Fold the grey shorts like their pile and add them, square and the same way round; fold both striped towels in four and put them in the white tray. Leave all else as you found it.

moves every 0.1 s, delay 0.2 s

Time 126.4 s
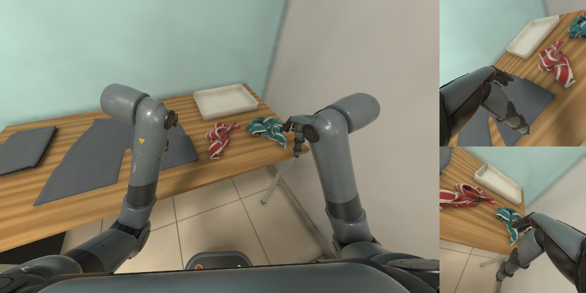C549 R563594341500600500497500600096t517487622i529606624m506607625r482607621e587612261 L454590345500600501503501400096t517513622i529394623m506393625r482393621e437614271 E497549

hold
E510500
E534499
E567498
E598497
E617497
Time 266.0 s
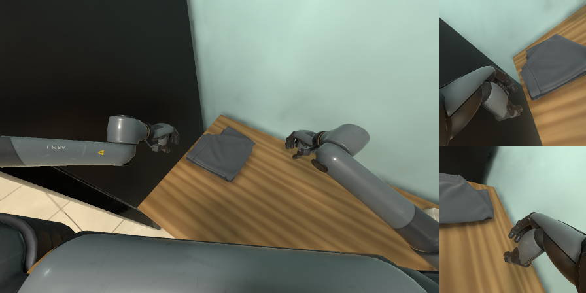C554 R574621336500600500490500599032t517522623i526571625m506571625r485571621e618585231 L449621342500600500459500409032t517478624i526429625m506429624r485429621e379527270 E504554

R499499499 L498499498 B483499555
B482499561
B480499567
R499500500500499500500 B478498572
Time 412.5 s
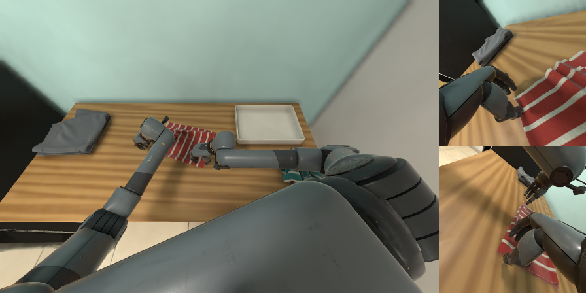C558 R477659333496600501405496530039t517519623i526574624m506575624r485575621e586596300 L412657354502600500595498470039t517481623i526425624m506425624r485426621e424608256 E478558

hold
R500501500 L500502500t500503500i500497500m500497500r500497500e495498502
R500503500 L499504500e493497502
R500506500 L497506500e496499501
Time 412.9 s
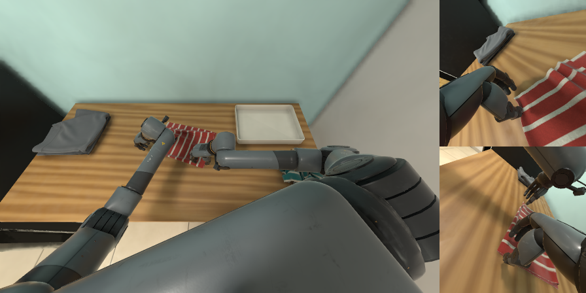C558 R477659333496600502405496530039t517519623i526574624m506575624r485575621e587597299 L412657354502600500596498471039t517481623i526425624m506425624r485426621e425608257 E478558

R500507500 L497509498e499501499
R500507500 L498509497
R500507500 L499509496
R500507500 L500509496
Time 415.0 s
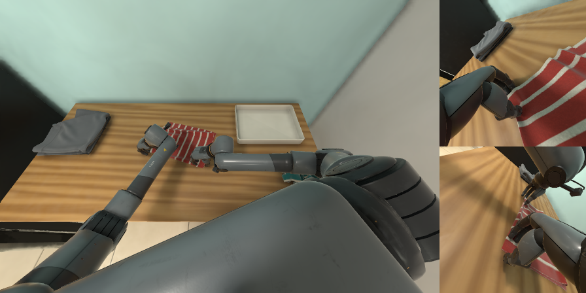C558 R476666334496600502405496530034t516519624i526569624m506569624r486568621e583599299 L412665352502600500596498471033t517478624i526429625m506427624r485428621e424608255 E478558

R496503501t501506500i500496500m500495500r501494500 L503504499t500495500i499507500m500505500r500504500
R496503502t501507500i500496500m500495500r501494500 L503504499t500495500i499507499m500505500r500504500
R497503502t500507500i500496500m500495500r501494499 L503504498t500496500i499507500m500505500r500504500
R497503501t500508500i500496500m500495500r501494499 L503504498t500495500i499507500m500506500r500504500
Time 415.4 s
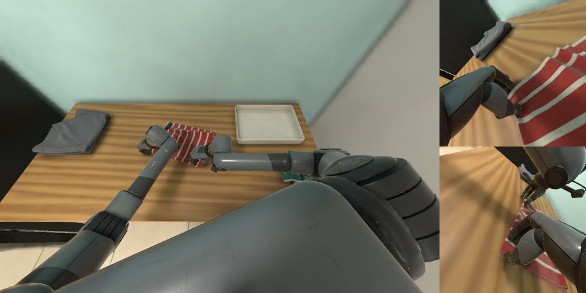C558 R474666334496600502405496530025t517522624i525565624m506563625r486560621e582600300 L414665352502600500596498471022t517472624i525434625m506433625r486433621e424609255 E478558

R496503501t500508499i500496500m500495500r501494500 L503503499t500496500i499506500m500506500r500504500
R496504501t500509499i500496500m500495500 L503504499t500496500i499507499m500506499r500504500e497500500
R497504501t501508499i500495500m500495500r500495500 L503504499t500495500i499508499m500506499r500504500e495499500
R498503501t501507500i500495500m500495500r500495500 Lt500496500i499507499m500506500r500504500e497499500
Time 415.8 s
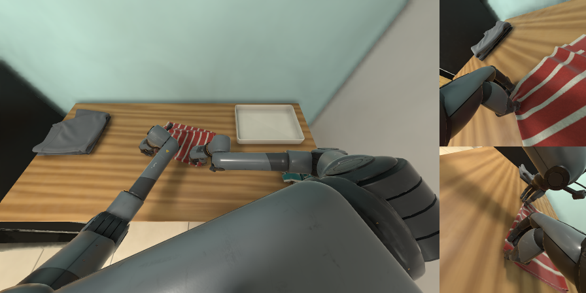C558 R473666335496600502405496530015t516527624i525560625m506557625r487553621e581600300 L415665351502600500596498471010t517467624i525441625m506439625r486438621e424609255 E478558

Rt501507500i500495500m500495500 Lt500495500i499508499r500504500
Rt501507500i500495500m500494500 Lt500499500i500503499m500506500r500504500
Rt500509499i499495500 Lm500507499r500504500
Rt500507499i499494499m500495499 Lm500507499r500505500
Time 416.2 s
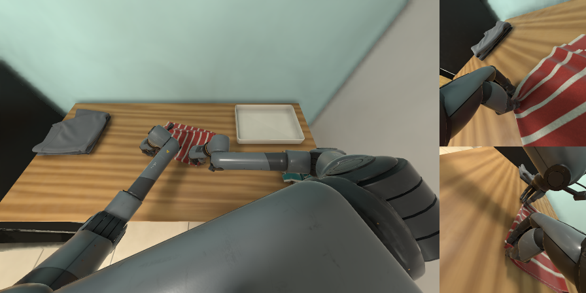C558 R472665335496600502405496530007t516531624i524555625m506553625r487549621e580600300 L416665351501600500596499471005t516466624i524444626m506444625r486442621e423608255 E478558

Rt501508498i500496499m500497498 L501504500t500495499i500505499m500503499r501506500
Rt502523493i499489496m500492496 Lt502480494i499512496m500506497r501507500
Rt505537484i499482492m500488494 Lt504466485i498520491m500510494
Rt507545476i498477488m500486492 Lt506456477i498526487m500514492
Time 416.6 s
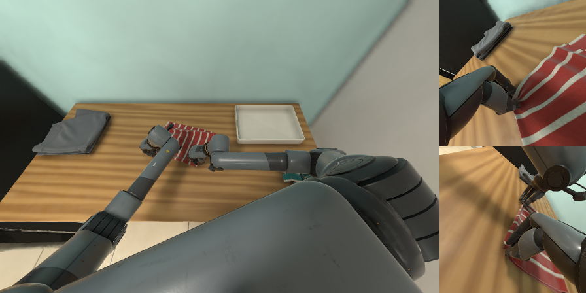C558 R472665335496600502405495530003t516532625i524552625m506550626r487548621e581601300 L416665351501600500596499471004t516467625i524446626m506446626r487449621e423608255 E478558

Li498526487
Rm500485492
Li498527487m500515492
hold
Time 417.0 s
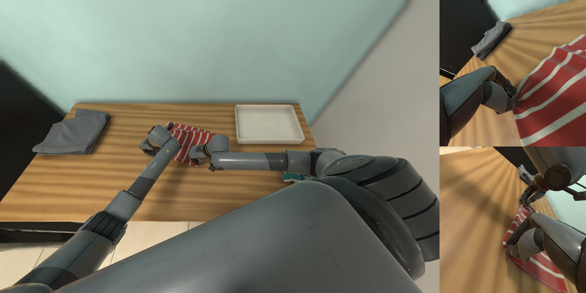C558 R472665335496600502405495530000t516535624i524550625m506550625r487548621e580601300 L416664351501600500596499471000t516463624i524446626m506446626r487453621e423608255 E478558

Ri498477488
Li498527486m500516491
Lt508459477
R501502501 L500504500
R501498502 L501500501
R502493504 L501495503
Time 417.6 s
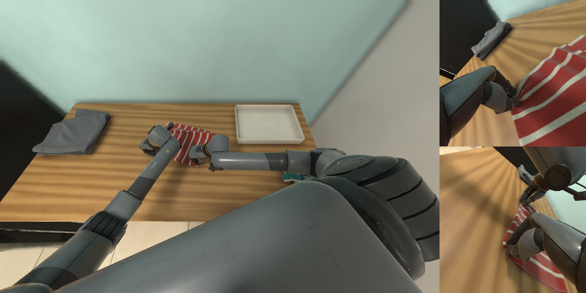C558 R472665335496600502405495530000t516535624i524550625m506550626r487548621e580601300 L416664351501600500596499471000t514462623i524447626m506446626r487453621e423608255 E478558

R502487506 L502489505t509460478
R502484506 L502485507
R502484506t507542477 L501484507
R502485506 L501485506
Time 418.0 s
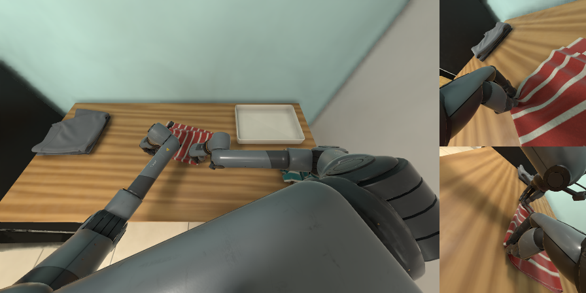C558 R473662336496600502405496530000t516537624i524550625m506549626r487548621e582599301 L417662352502600499596498471000t513462623i524449625m506446626r487453621e424608255 E478558

R501486505 L501487505
R501491503 L501491503
R501496501t507542477
hold
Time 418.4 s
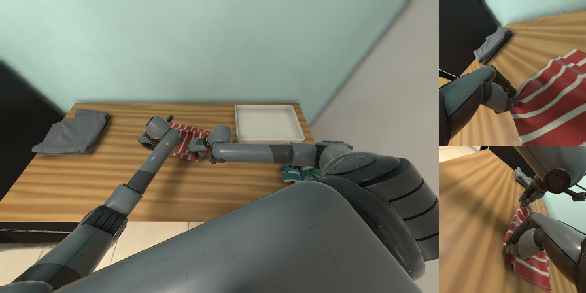C558 R474655338496600502405495530000t516537624i524550625m506549626r487548621e583596304 L418656354502600499596498471000t513462623i524449625m506446626r487453621e424606258 E478558

hold
R500498501 L500498502
R500496504 L500496504
R501492507500499499500 L500492507e495493507
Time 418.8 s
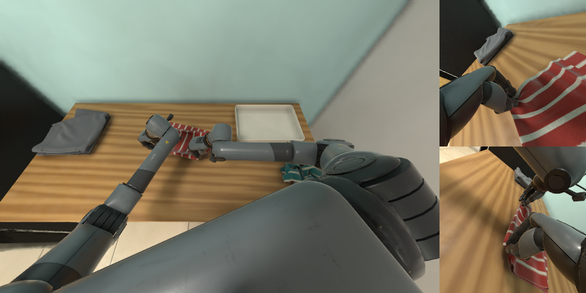C558 R474654339496600502405496530000t516537624i524550625m506549626r487548621e583595304 L418654355502600499596498471000t513462623i524449625m506446626r487453621e424606258 E478558

R502488510 L501488509e491489511
R503485512499499499500 L502485511500499501500e496489513
R504483513 L503483513e502490514
R505481515499499499500 L505481516
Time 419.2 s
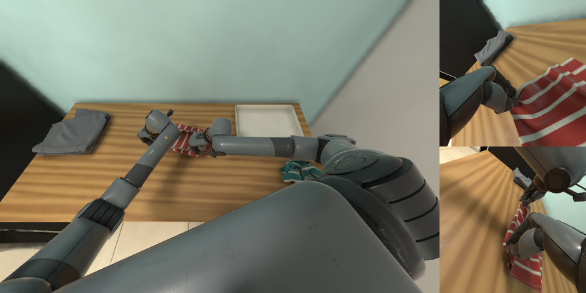C558 R474650342497600501405496530000t516537624i524550625m506549626r487548621e584593307 L418650358501600499596499471000t513462623i524449625m506446626r487453621e422603261 E478558

R506480516500499499500 L505479516
R506479516500499498500 L505479516
R506479516e502481512 L505479516501499501500
R507479516499499499500 L505478515
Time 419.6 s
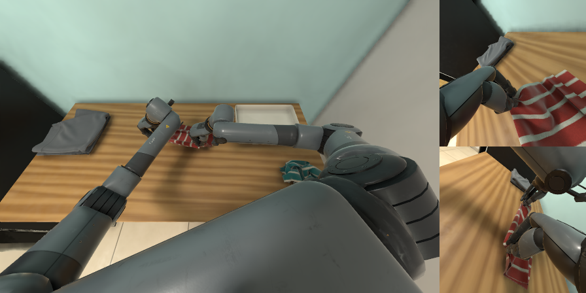C558 R477640350499600501404499528000t516537624i524550625m506549626r487548621e585585312 L421641366501600499596499472000t513462623i524449625m506446626r487453621e424597270 E478558

R508479515499499499500 L506478515
R509479515500499499500 L508479515i498525487
R509479515 L509479515
R510480516 L509479514
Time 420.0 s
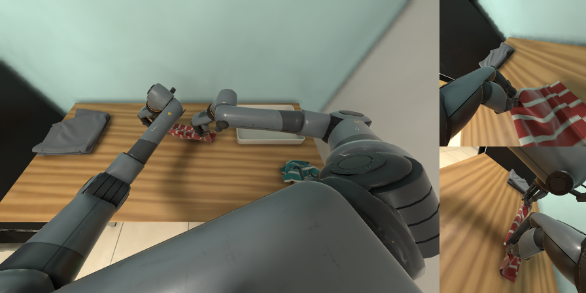C558 R480632356500600500404500527000t516537624i524550625m506549626r487548621e586579316 L423632372500600500596500473000t513462623i524449625m506446626r487453621e427593275 E478558

R512481515 L510479513500499500500
R512480514500499500500 L511479513
R512479515 L512479513
R512480514 L512480513
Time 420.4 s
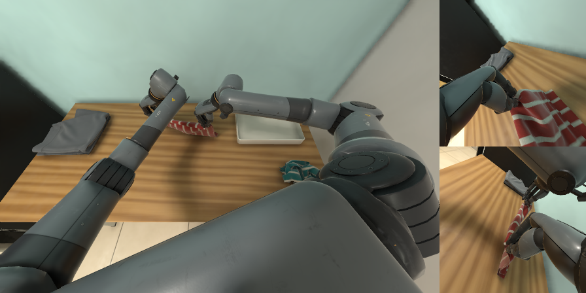C558 R485622363500600500403500526000t516537624i524550625m506549626r487548621e589571318 L428622379500600500597500474000t513462623i524449625m506446626r487453621e433584284 E478558

R512479514 L511479513
R511479513 L510479512
R509480511 L509479511500499500500e508477511
R508481510500499499500 L507480510e505476510
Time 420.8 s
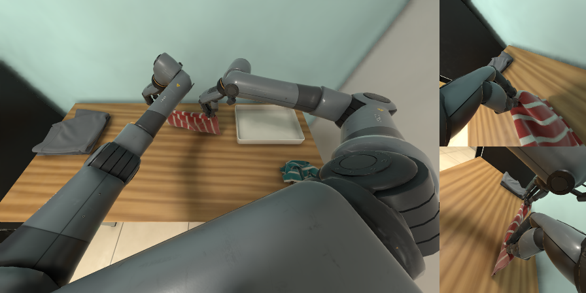C558 R490613369500600500403499526000t516537624i524550625m506549626r487548621e590566318 L433613384500600500597500474000t513462623i524449625m506446626r487453621e439575289 E478558

R507481510 L506481509e505478508
R506483509 L506483508e506479507
R505485507 L505485507e506481505
R505488505 L504487506e505485503
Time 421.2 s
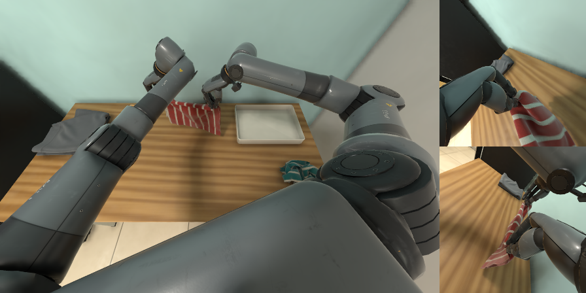C558 R493604374500600500403500525000t516537624i524550625m506549626r487548621e591562319 L437605388500600499597500475000t513462623i524449625m506446626r487453621e442565293 E478558

R504491504 L502490504e505489503
R502493503 L501493503e503491501
R500495501 L501495502
R500498500
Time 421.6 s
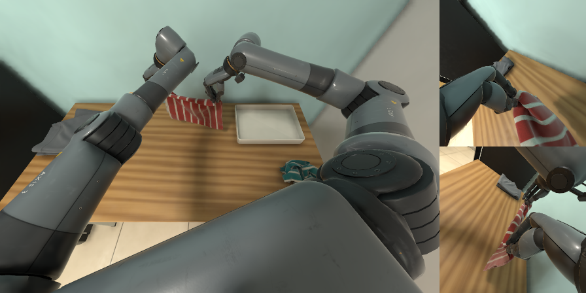C558 R495600376500600500403500525000t516537624i524550625m506549626r487548621e591560320 L438600390500600499597500475000t513462623i524449625m506446626r487453621e444560294 E478558

hold
L501500500501500500500
hold
hold
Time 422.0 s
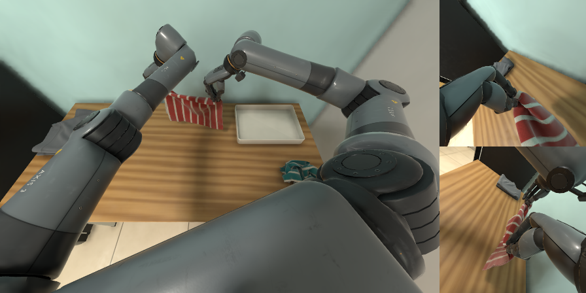C558 R495599376500600500403500525000t516537624i524550625m506549626r487548621e591560320 L438600391500600500597500475000t513462623i524449625m506446626r487453621e444559295 E478558

hold
hold
hold
hold
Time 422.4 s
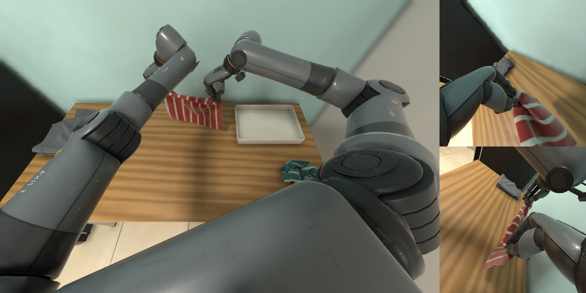C558 R495599376500600500403500525000t516537624i524550625m506549626r487548621e591560320 L438600391500600500597500475000t513462623i524449625m506446626r487453621e444559295 E478558

hold
hold
hold
hold
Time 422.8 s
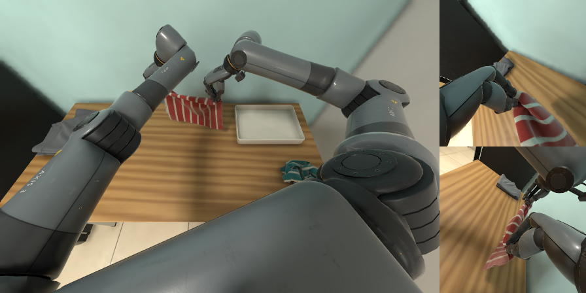C558 R495599376500600500403500525000t516537624i524550625m506549626r487548621e591560320 L438600391500600500597500475000t513462623i524449625m506446626r487453621e444559295 E478558

hold
hold
hold
hold
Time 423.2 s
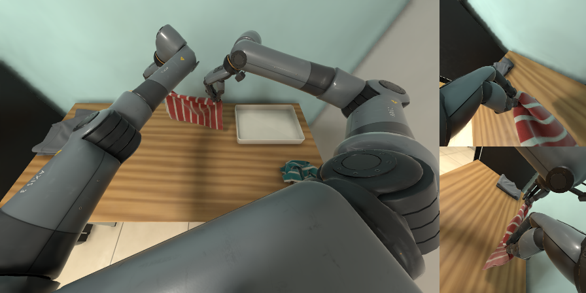C558 R495599376500600500403500525000t516537624i524550625m506549626r487548621e591560320 L438600391500600500597500475000t513462623i524449625m506446626r487453621e444559295 E478558

hold
hold
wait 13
R500502500 L499502500
R500504500 L499504500
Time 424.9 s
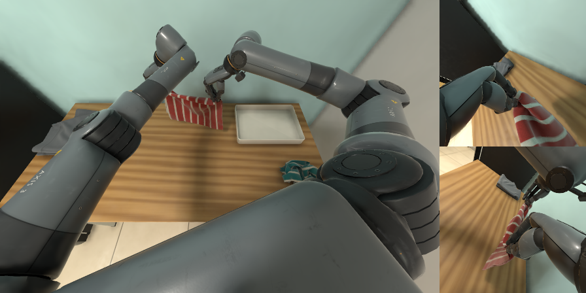C558 R495599376500600500403500525000t516537624i524550625m506550626r487548621e591560320 L438600391500600500597500475000t513462623i524449625m506446626r487453621e444559295 E478558

R500508499 L500508499e497502500
R500511498 L500511499e495502500
R500514498 L499514498
R500515497 L498516497
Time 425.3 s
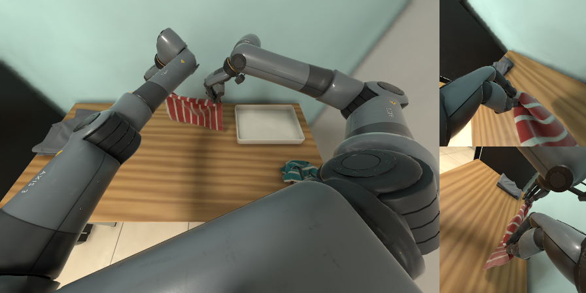C558 R495603375500600500403500525000t516537624i524550625m506550626r487548621e591561319 L438603391500600500597500475000t513462623i524449625m506446626r487453621e443560295 E478558

R500516496 L498517496
R499515494 L498515494
R498514490 L497514491
R496514486 L496513487
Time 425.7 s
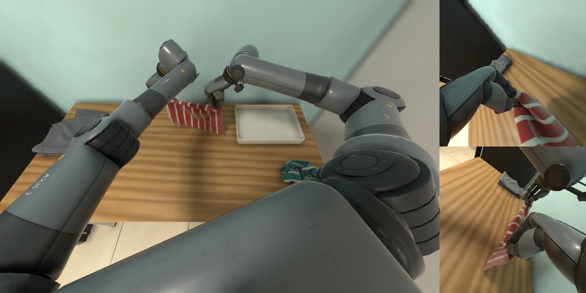C558 R495610374500600500403500525000t516537624i524550625m506550626r487548621e591564318 L437610389500600500597500475000t513462623i524449625m506446626r487453621e440564293 E478558

R495512484 L496512484
R496512482 L495512482
R496512483 L496513483
R496513484 L496513484
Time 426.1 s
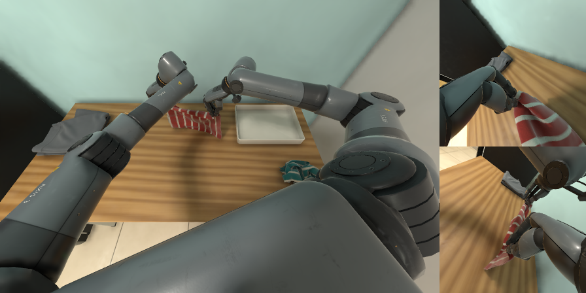C558 R493615368500600500403500525000t516537624i524550625m506550626r487548621e592566317 L436615383500600501597500475000t513462623i524449625m506446626r487453621e433571290 E478558

R496512485 L497513485
R496513485 L496513486
R496513485 L496513486
R497513485500500501500 L496513486
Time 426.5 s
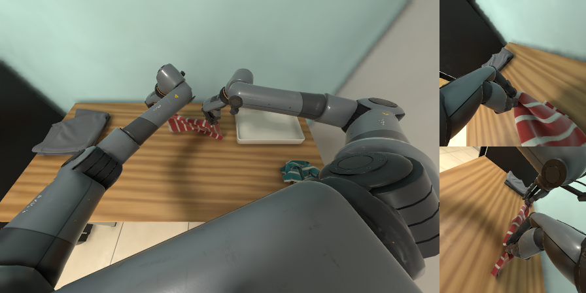C558 R491622361501600500403500525000t516537624i524550625m506550626r487548621e594569314 L434622376500600501597500475000t513461623i524449625m506446626r487453621e425580284 E478558

R497513486 L497513486
R497513486 L497513486
R497512486 L496513486
R496513485 L496514485e489508489
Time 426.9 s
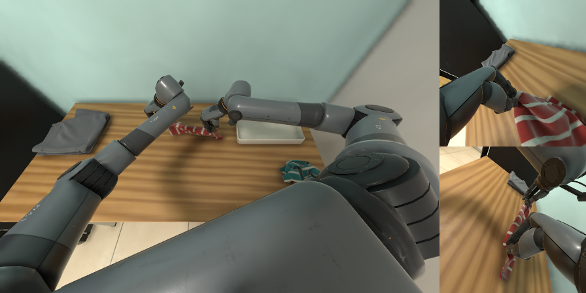C558 R490628354500600500403500525000t516537624i524550625m506550626r487548621e595572312 L432628370500600501597500475000t513461623i524449625m506446626r487453621e421585279 E478558

R496513485 L497514485
R496512485 L496513486
R497513486 L496513486
R497513486 L496513486
